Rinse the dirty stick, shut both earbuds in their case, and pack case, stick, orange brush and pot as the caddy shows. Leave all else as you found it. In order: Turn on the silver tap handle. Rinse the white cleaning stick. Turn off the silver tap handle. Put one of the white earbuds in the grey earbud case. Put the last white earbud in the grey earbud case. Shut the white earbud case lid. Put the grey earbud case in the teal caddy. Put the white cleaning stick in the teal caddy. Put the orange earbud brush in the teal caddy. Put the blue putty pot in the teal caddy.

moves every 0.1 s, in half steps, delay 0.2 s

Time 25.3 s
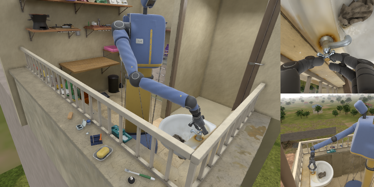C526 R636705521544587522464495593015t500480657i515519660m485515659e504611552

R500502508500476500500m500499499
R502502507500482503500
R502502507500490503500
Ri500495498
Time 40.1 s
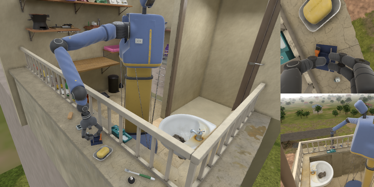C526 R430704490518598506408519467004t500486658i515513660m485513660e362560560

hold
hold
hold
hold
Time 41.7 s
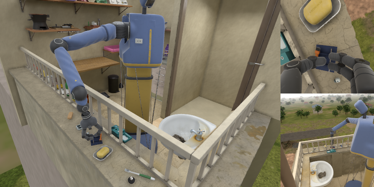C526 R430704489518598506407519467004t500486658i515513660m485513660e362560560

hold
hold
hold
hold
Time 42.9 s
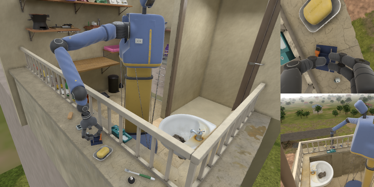C526 R430704489518598506407519467004t500486658i515513660m485513660e362560560

R496498504
R490500505500502500500
R487502505
R490502505
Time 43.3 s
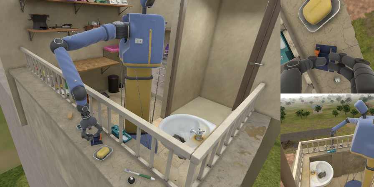C526 R429705490518598506407519468004t500486658i515513660m485513660e362560561

R494500503
hold
R500496503
hold
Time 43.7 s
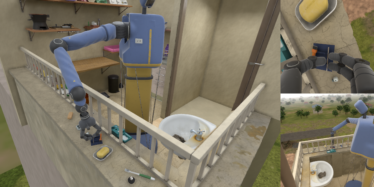C526 R427706490518598506407519468004t500486658i515513660m485513660e361561561

hold
hold
hold
hold
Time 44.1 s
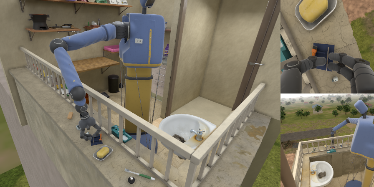C526 R427705490518598506407519468004t500486658i515513660m485513660e361560561

hold
hold
hold
hold
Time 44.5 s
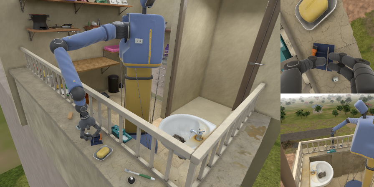C526 R427705490518598506407519468004t500486658i515513660m485513660e361560561

hold
hold
hold
hold
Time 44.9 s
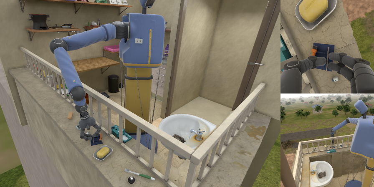C526 R427705490518598506407519468004t500486658i515513660m485513660e361560561

hold
hold
hold
hold
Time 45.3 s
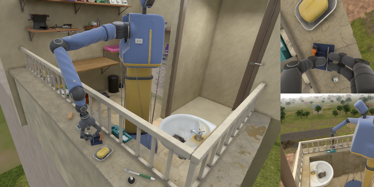C526 R427705490518598506407519468004t500486658i515513660m485513660e361560561

hold
hold
hold
hold
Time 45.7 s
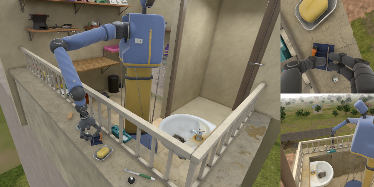C526 R427705490518598506407519468004t500486658i515513660m485513660e361560561

hold
hold
hold
hold
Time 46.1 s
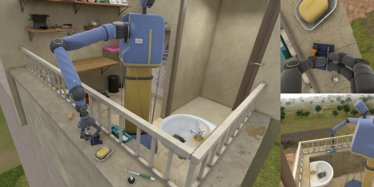C526 R427705490518598506407519468004t500486658i515513660m485513660e361560561

hold
hold
hold
hold
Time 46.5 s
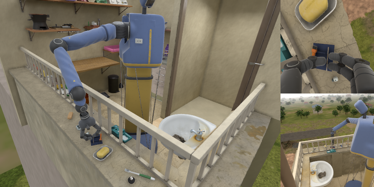C526 R427705490518598506407519468004t500486658i515513660m485513660e361560561

hold
hold
hold
hold
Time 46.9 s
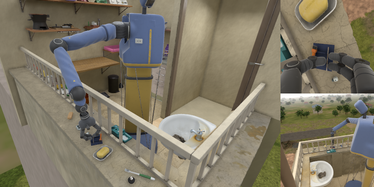C526 R427705490518598506407519468004t500486658i515513660m485513660e361560561

hold
hold
hold
hold
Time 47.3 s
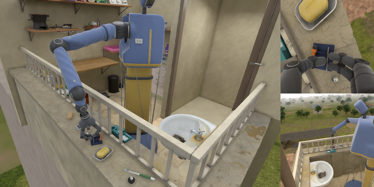C526 R427705490518598506407519468004t500486658i515513660m485513660e361560561

hold
hold
hold
hold
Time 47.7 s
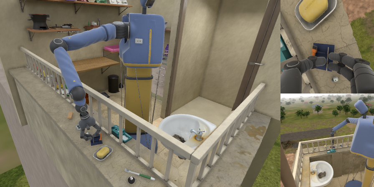C526 R427705490518598506407519468004t500486658i515513660m485513660e361560561

hold
hold
hold
hold
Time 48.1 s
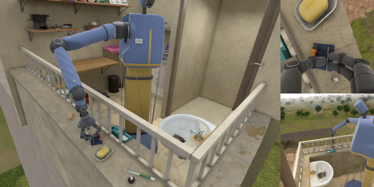C526 R427705490518598506407519468004t500486658i515513660m485513660e361560561

hold
hold
hold
hold
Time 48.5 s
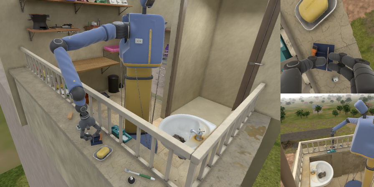C526 R427705490518598506407519468004t500486658i515513660m485513660e361560561

hold
hold
hold
hold
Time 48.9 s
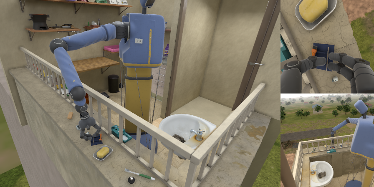C526 R427705490518598506407519468004t500486658i515513660m485513660e361560561

hold
hold
hold
hold
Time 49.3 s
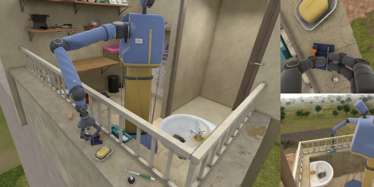C526 R427705490518598506407519468004t500486658i515513660m485513660e361560561

hold
R505492491
R505488483
R505490486
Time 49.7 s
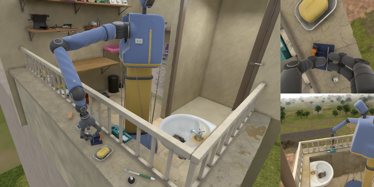C526 R427705488518598506407519468004t500486658i515513660m485513660e361560561

hold
hold
hold
hold
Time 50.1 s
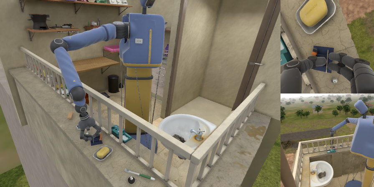C526 R427704487518598506407519468004t500486658i515513660m485513660e362560560

hold
hold
hold
hold
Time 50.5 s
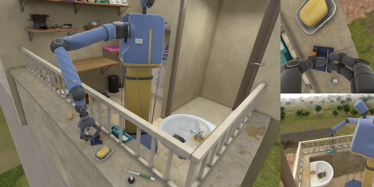C526 R427704487518598506407519468004t500486658i515513660m485513660e362560560

hold
hold
hold
hold
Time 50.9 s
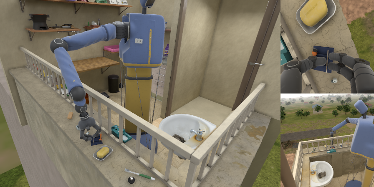C526 R427704487518598506407519468004t500486658i515513660m485513660e362560560

hold
hold
hold
hold
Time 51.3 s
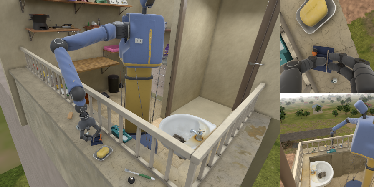C526 R427704487518598506407519468004t500486658i515513660m485513660e362560560

hold
R504504504
R504514507
R506522508
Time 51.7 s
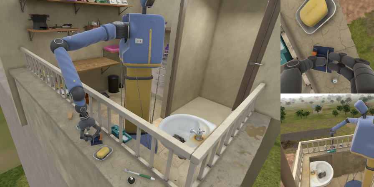C526 R428705487518598506407519468004t500486658i515513660m485513660e363561560

R506524505
R504524504
R502520504
R500514503
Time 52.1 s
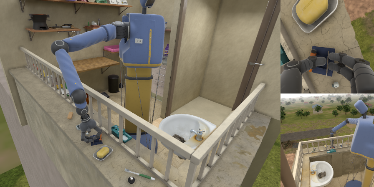C526 R428711488518598506407519468004t500486658i515513660m485513660e364564559

R501508501
hold
hold
hold
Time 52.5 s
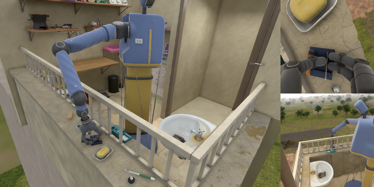C526 R428713488518598506407519468004t500486658i515513660m485513660e365565559

Rt500499501
hold
Rt500499502
hold
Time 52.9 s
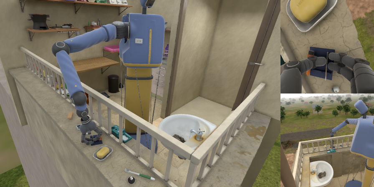C526 R428713488518598506407519468004t500486658i515513660m485513660e365565559

hold
hold
hold
hold
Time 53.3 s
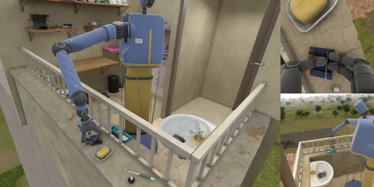C526 R428713488518598506407519468004t500486658i515513660m485513660e365565559

R502500504
R499498504t500499502
R496500502
R493500502
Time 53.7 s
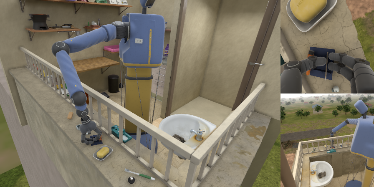C526 R428713488518598506407519468004t500486659i515513660m485513660e365565559

R493502502
R496504502
hold
Rt500499501
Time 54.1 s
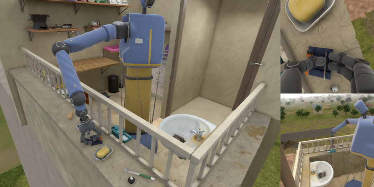C526 R427713488518598506407519468004t500486659i515513660m485513660e365565559

Rt500499500i500496500m500496500
Rt500499500i500495500m500495500
Rt500499500i500495500m500495500
Rt500501500i500500499m500500499
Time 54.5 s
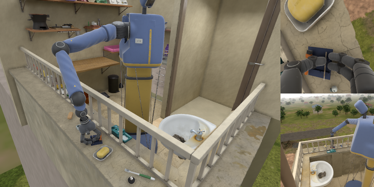C526 R427713488518598506407519468002t500486658i515510660m485510660e365565559

Rm500501499
Rt500503500i500500499m500500499
hold
R500496503i500499500
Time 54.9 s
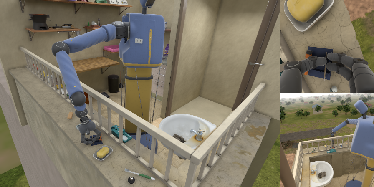C526 R427714488518598506407519468000t500488658i515509659m485509659e365565559

R500492503e505498494
R500484503e504492493
R501476501
R503468503
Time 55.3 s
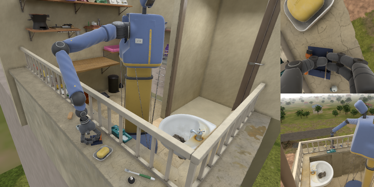C526 R427712488518598506407519468000t500489658i515509659m485508659e364564559

R502464504
R501466501
R501472501
R503484503
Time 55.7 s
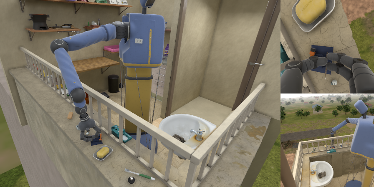C526 R427706488518598506407519468000t500489658i515509659m485508659e362560560

hold
hold
hold
R501496501
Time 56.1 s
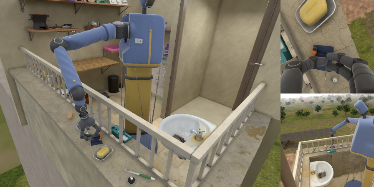C526 R427704488518598506407519468000t500489658i515509659m485508659e362559560

hold
hold
hold
hold
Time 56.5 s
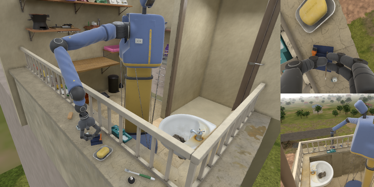C526 R427704488518598506407519468000t500489658i515509659m485508659e362559560

hold
hold
hold
hold
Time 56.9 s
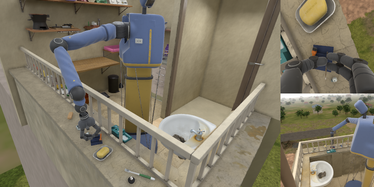C526 R427704488518598506407519468000t500489658i515509659m485508659e362559560

hold
hold
hold
hold
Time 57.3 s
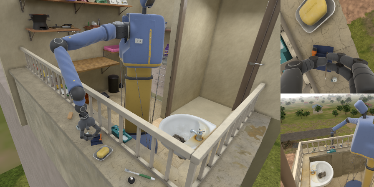C526 R427704488518598506407519468000t500489658i515509659m485508659e362559560

hold
hold
hold
hold
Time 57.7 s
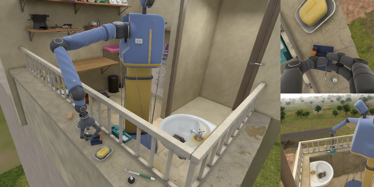C526 R427704488518598506407519468000t500489658i515509659m485508659e362559560

hold
hold
hold
hold
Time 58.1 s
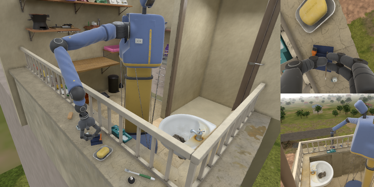C526 R427704488518598506407519468000t500489658i515509659m485508659e362559560

hold
hold
hold
hold
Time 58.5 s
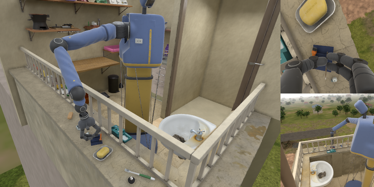C526 R427704488518598506407519468000t500489658i515509659m485508659e362559560

hold
hold
hold
hold
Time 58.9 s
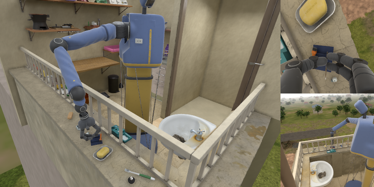C526 R427704488518598506407519468000t500489658i515509659m485508659e362559560

hold
hold
hold
hold
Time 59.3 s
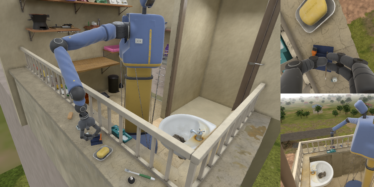C526 R427704488518598506407519468000t500489658i515509659m485508659e362559560

hold
hold
hold
hold
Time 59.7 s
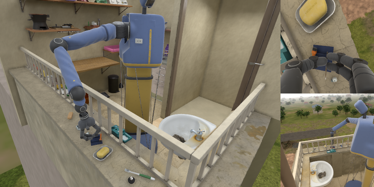C526 R427704488518598506407519468000t500489658i515509659m485508659e362559560

hold
hold
hold
hold
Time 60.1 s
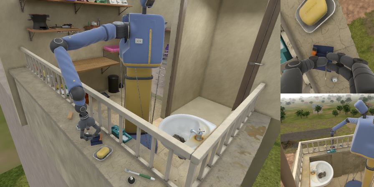C526 R427704488518598506407519468000t500489658i515509659m485508659e362559560

hold
hold
hold
hold
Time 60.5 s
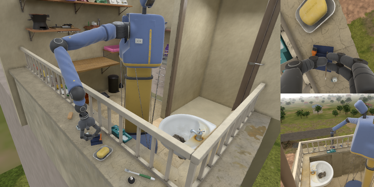C526 R427704488518598506407519468000t500489658i515509659m485508659e362559560

hold
hold
hold
hold
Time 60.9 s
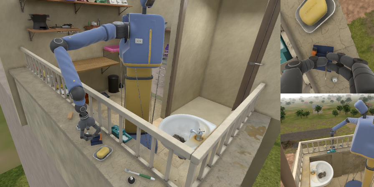C526 R427704488518598506407519468000t500489658i515509659m485508659e362559560

hold
hold
hold
R501492501
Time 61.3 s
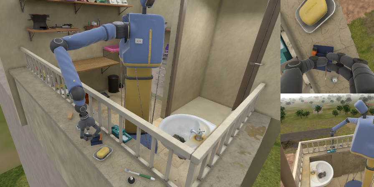C526 R427704488518598506407519468000t500489658i515509659m485508659e362559560

R504472501497502500500
R507448498493506499500
R510418495489508498500
R513398493487508496500
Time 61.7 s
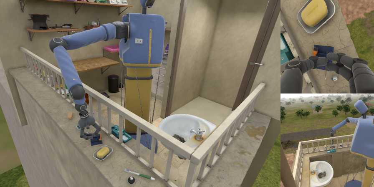C526 R427699487518598503407519469000t500489658i515509659m485508659e359557562

R517388491487508496500
R520388491486510498500
R522388488486510498500e474458525
R525390488487510496500
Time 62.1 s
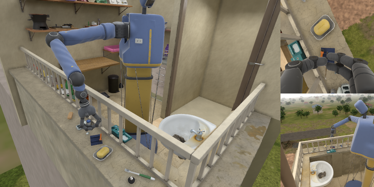C526 R430676485520598491405518474000t500489658i515509659m485508659e351548570

R529390486487512496500
R532394489487512496500
R539392487489512495500
R546396489489512495500e497470500
